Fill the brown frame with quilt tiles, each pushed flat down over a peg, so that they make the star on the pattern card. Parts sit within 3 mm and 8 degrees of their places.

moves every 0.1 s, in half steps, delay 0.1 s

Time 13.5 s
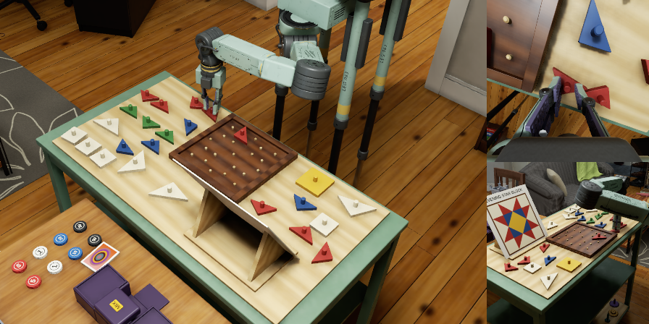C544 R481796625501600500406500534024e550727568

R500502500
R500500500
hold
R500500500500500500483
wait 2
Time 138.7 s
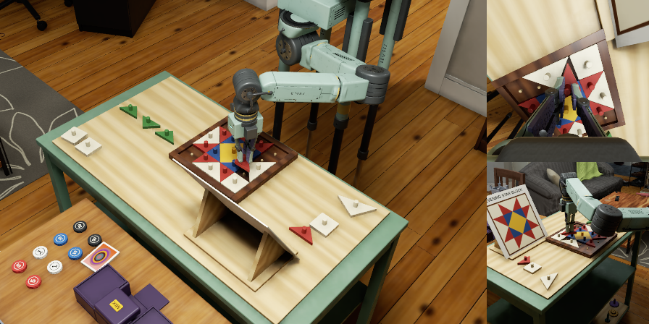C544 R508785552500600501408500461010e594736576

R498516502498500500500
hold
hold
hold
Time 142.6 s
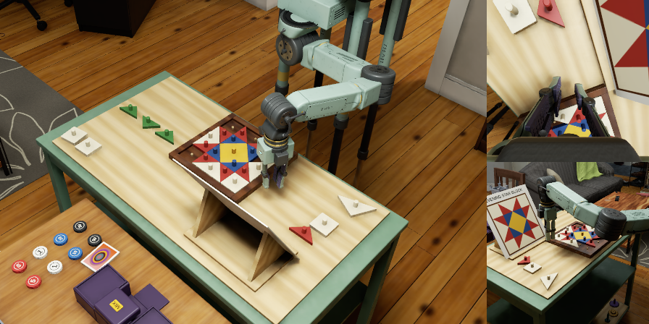C544 R530782523500600501408500461024e599738579

R562502419
R560504422498496498500
R555508426498496498500
R550512433
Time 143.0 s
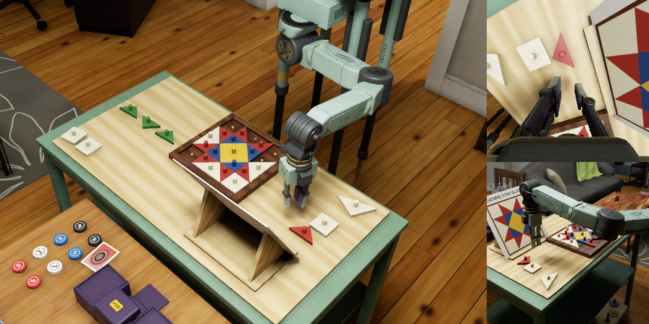C544 R543783506500600501409500458024e596738577

R533518454
R520518473498498498500
R506512489
hold
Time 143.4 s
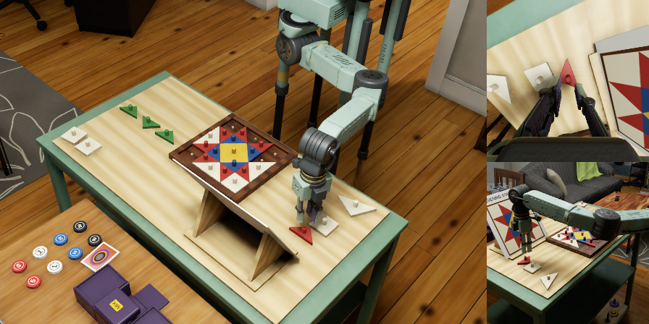C544 R548786499500600500409500458024e593740576

hold
R498518498
R497534496
R498544498
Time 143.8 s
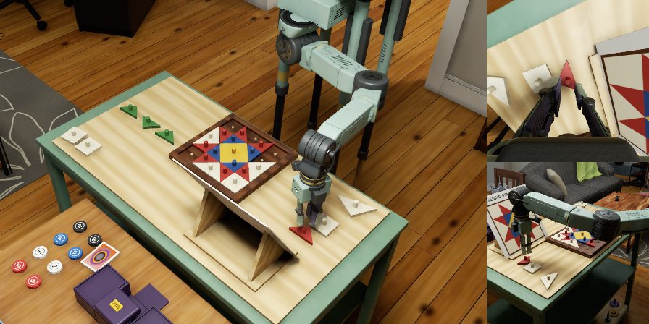C544 R548790499501600500410500457024e594741575

R498542498
R500534500
R500522500
R500510500
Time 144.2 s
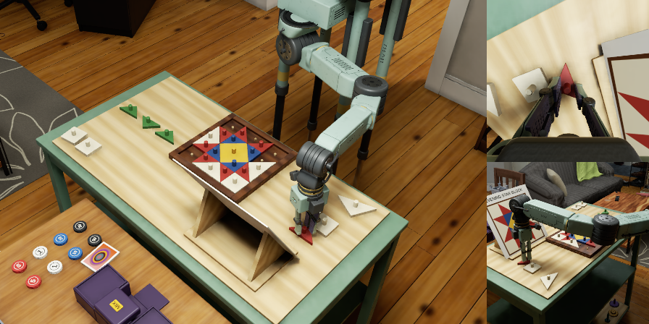C544 R548797498501600500409500458024e594745575

hold
R500500500
hold
R500500500500500502483
hold
R500500500500500500500
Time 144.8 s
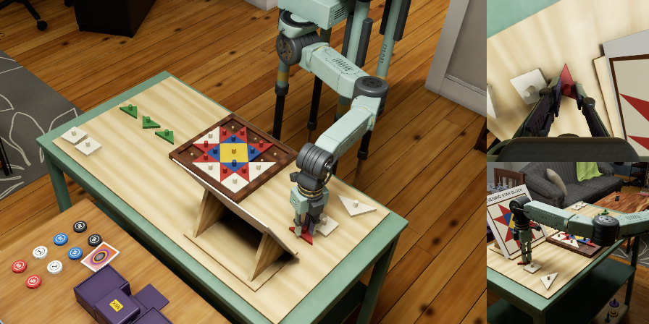C544 R548797498500600500409500457020e595745575

hold
hold
hold
hold
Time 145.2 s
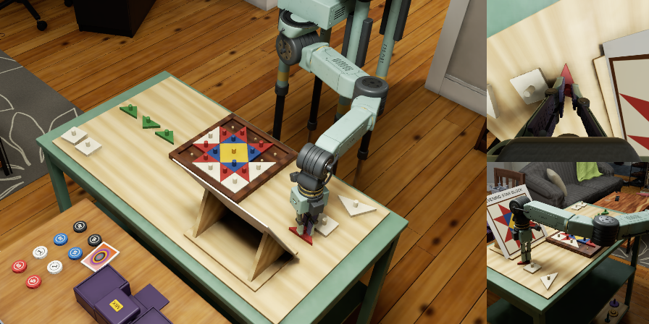C544 R548797498500600500409500458011e595745575

hold
R500494500
R500468500
R499440504500498500500
R490426526500492500500
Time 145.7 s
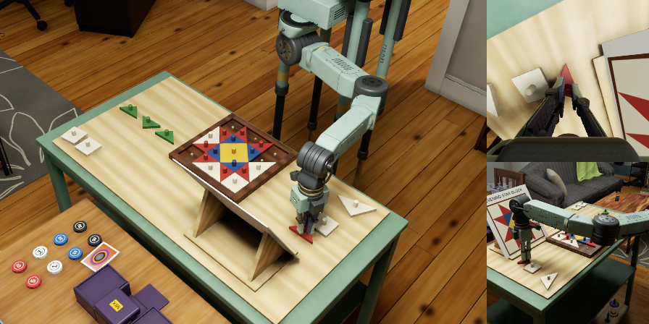C544 R548793498500600500410500457010e594742576

R480424550500484500500
R471444573502476500500
R466468590502470500500e537468531
R463490599502466500500e538462536
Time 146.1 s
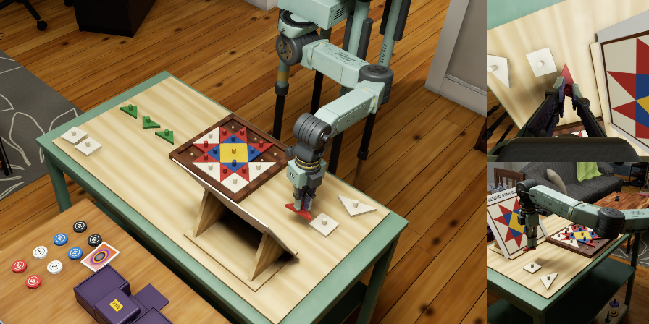C544 R543779510500600499416500446010e600734581

R460498604502466502500e536468535
R460502604502466502500
R461500601502466502500
R461500601502466502500
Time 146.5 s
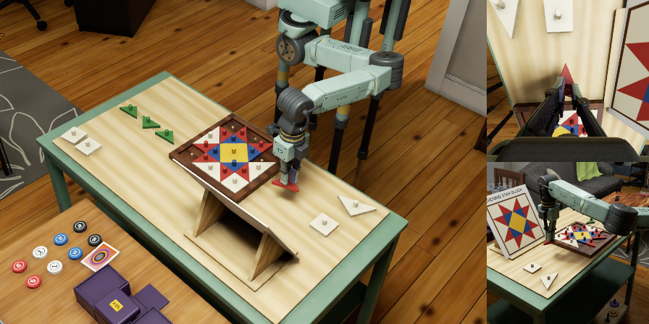C544 R535779532501600499432499426010e607729588

R460502604502466502500
R460504604504466501500e510496511
R461508599504468501500e505498505
R465524588502470500500
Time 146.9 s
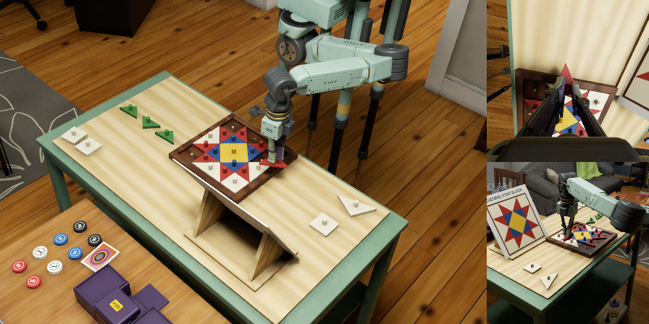C544 R526779554500600499453500412010e609726590

R472540569502476500500
R484546539502486502500
R494542513
R500526502
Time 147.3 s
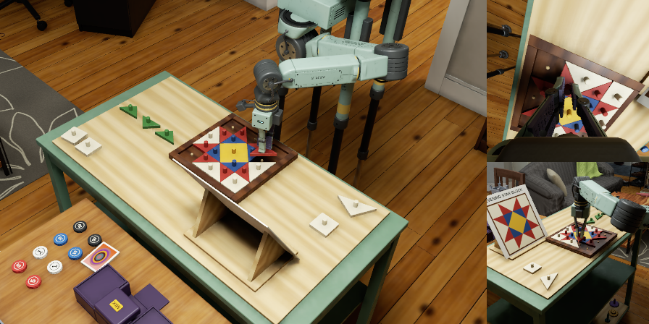C544 R522787566500600500466500406011e609727590

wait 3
R500500500
hold
hold
R500502500500502500500
R500508500
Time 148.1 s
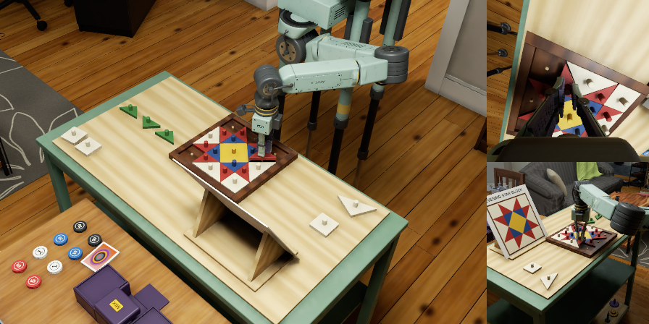C544 R522789566500600500466500406010e609728590

R500512502500502500500
R500512500500502500500
R500510500
R500510500
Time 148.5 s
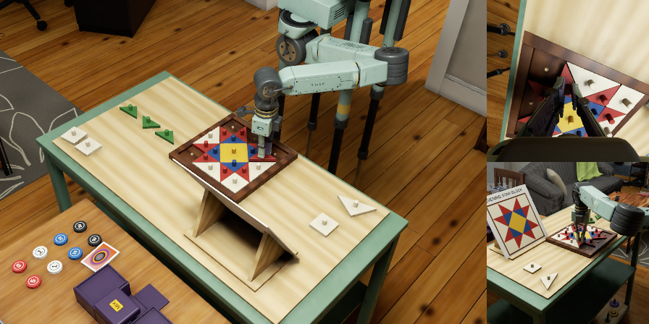C544 R522791566500600500464500407010e609729590

R500510500
R500512500
R500510500
R500508500
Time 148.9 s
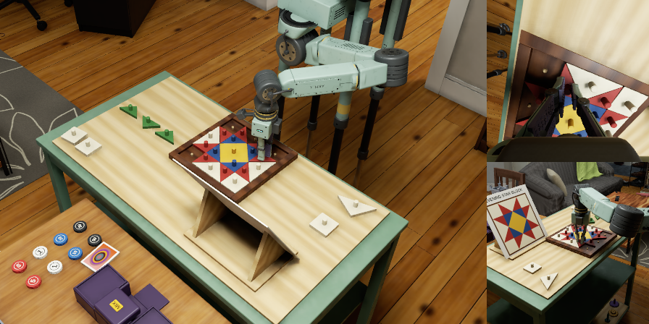C544 R522794566500600500464500407010e609730589

R500506500
hold
hold
R500500500
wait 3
R500500500500500500513
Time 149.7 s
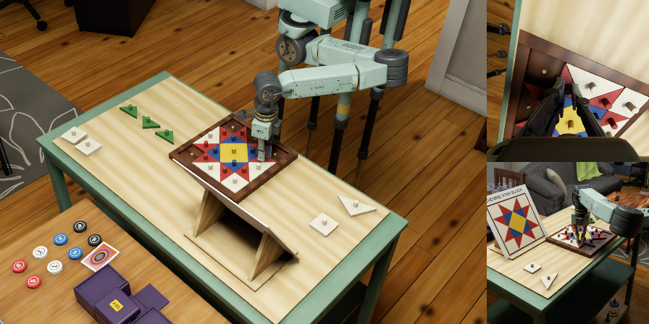C544 R522794566500600500464500407010e609730589

hold
hold
hold
hold
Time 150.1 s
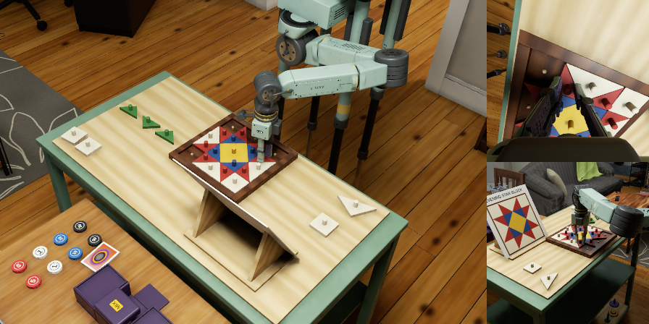C544 R522794566500600500464500407024e609730589

hold
R500490498
R502464498
R510446486
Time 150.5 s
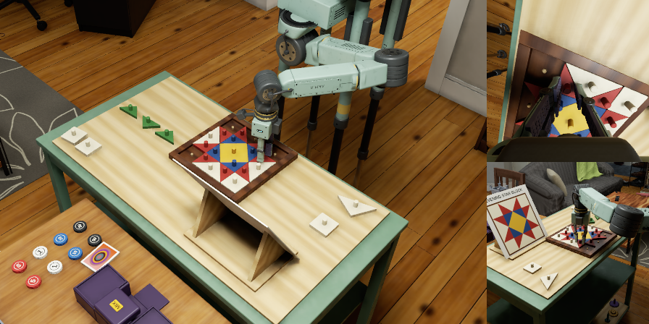C544 R522791566500600500464500407024e609729590

R532450457
R551464427
R561482413
R563494411
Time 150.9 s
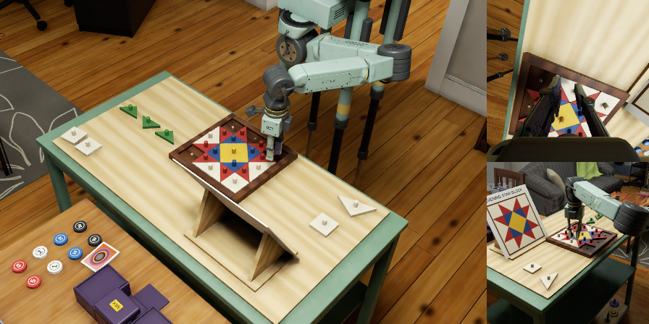C544 R529782555500600500464500407024e611727592

R563498409500498498500
R563500409
R563502409
R561502411
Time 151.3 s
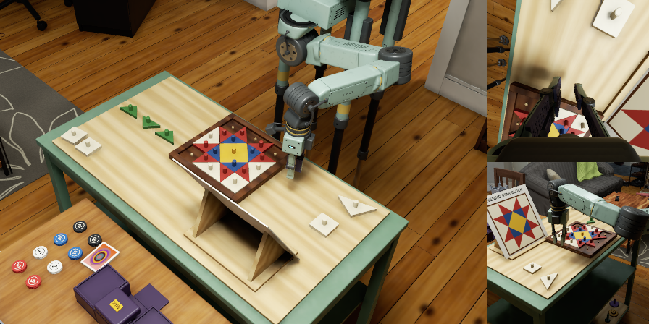C544 R544782534500600501465501406024e612731592

R564502407498498500500
R563502409
R557506414
R551512427
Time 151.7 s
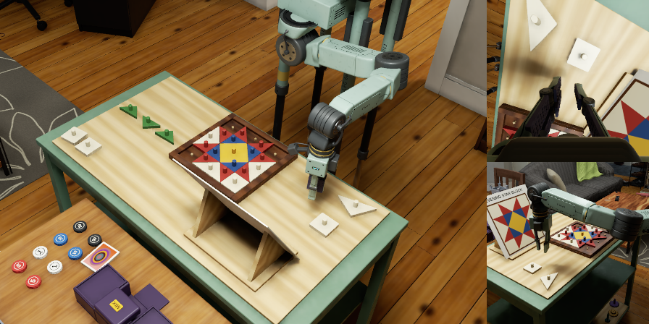C544 R558782514499600501466501406024e608733588

R536520448
R521520468
R508514485
hold
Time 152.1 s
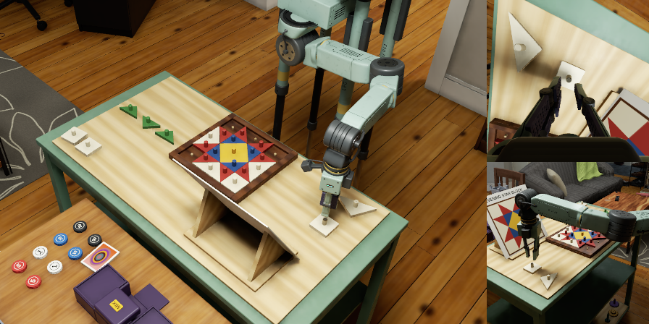C544 R563786507499600501466501406024e606735585

R500500500
hold
hold
hold
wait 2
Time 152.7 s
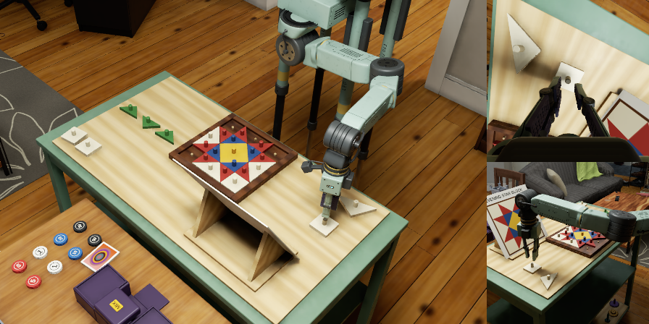C544 R563786506500600500466500406024e606735585

R498502500
hold
R500502500
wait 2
R500518498
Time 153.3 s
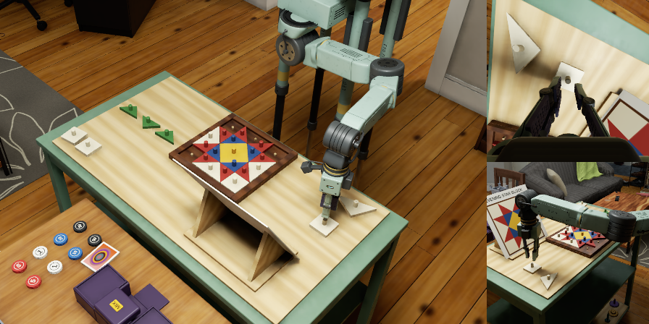C544 R563786506500600500466500406024e606736585

R500534498
R500544500
R502542500
R502534500
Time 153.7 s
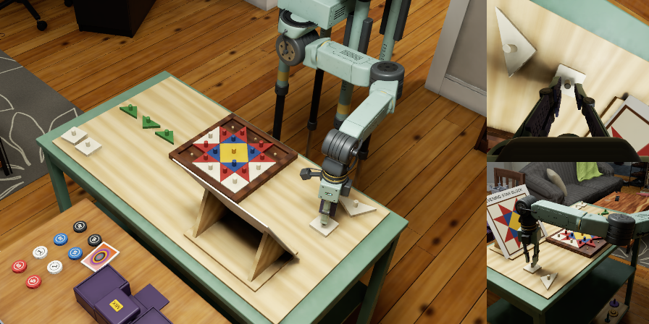C544 R563793506500600500466500406024e607738585

R500522500
R500510500
hold
hold
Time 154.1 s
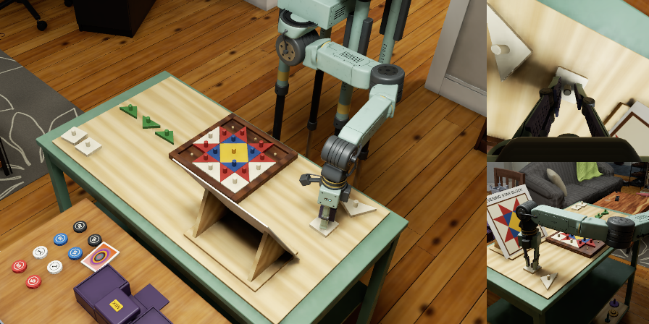C544 R563797506500600500466500406024e607741585

R500500500500500500483
hold
hold
hold
hold
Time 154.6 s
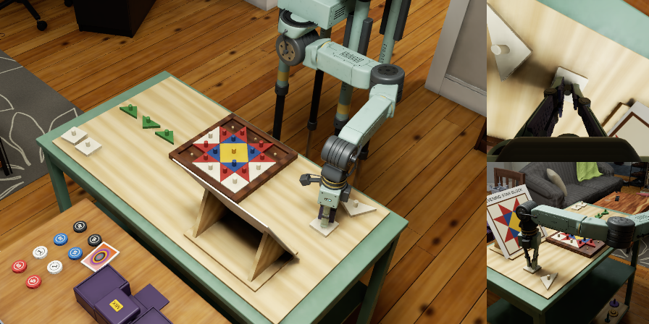C544 R563797506500600500466500406012e607741585

hold
hold
hold
R500496500
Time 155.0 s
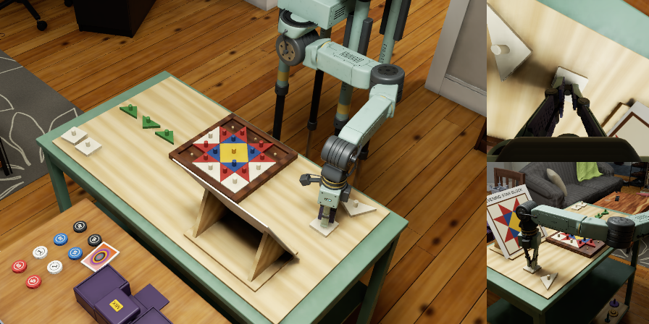C544 R563797506500600500466500406011e607741585

R500468500
R497438505
R488422526
R478426550
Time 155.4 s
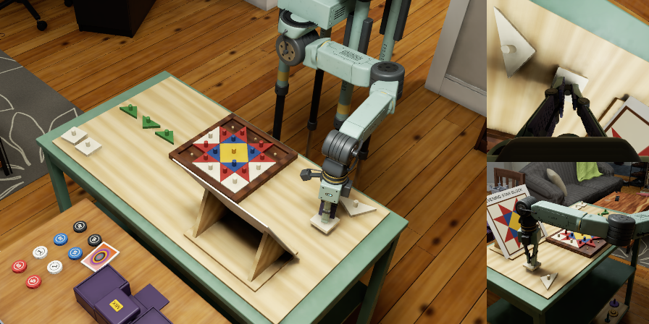C544 R562788507500600500466500406011e607735586

R465446574
R458470592500498500500
R457490598
R453496601
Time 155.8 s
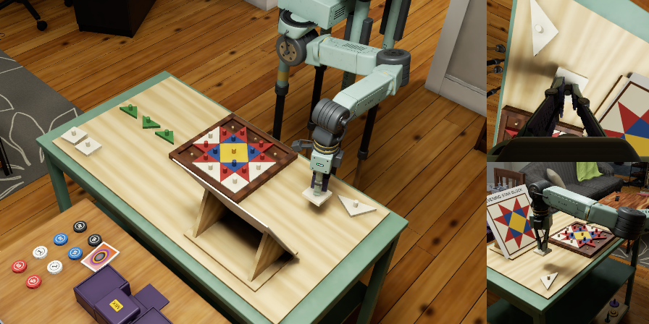C544 R555779524500600499466499406011e614730594

R451500603
R453502601
R453502601
R453500601
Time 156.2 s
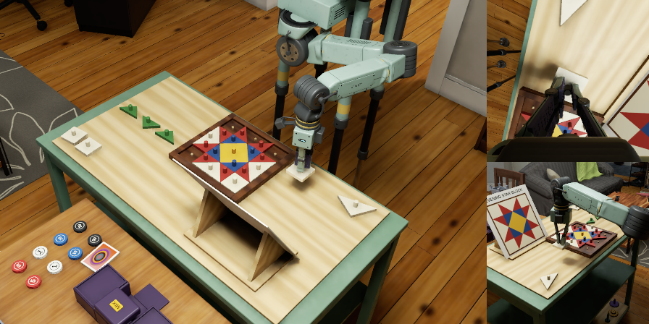C544 R545779545500600499466499406011e618727600

R451502601
R455508598
R459524587
R467540570
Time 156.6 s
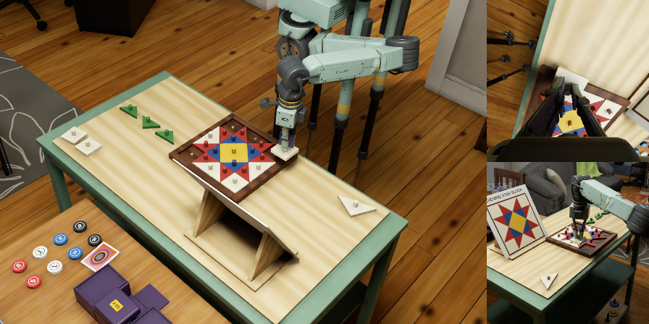C544 R535780566500600499466499406011e618725602

R478548542
R492542513
R500524502
R500508500
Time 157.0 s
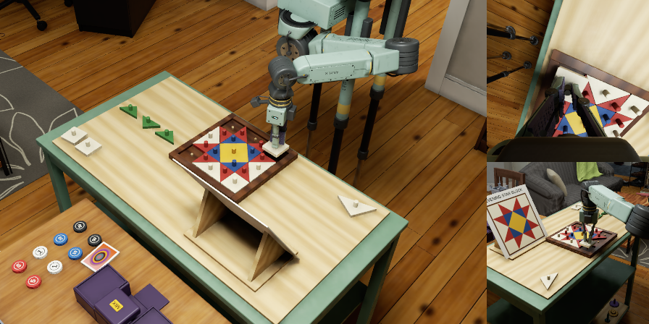C544 R532789574500600500466500406011e618728600

R500500498500498500500
hold
hold
hold
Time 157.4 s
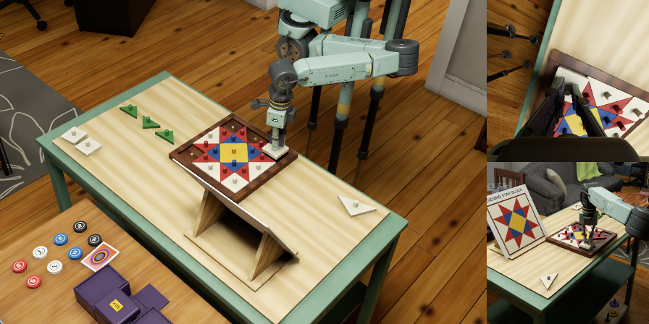C544 R532789574500600500467500406011e618728600

R500502500
R502508500
R502510502
R502510502
R500512500
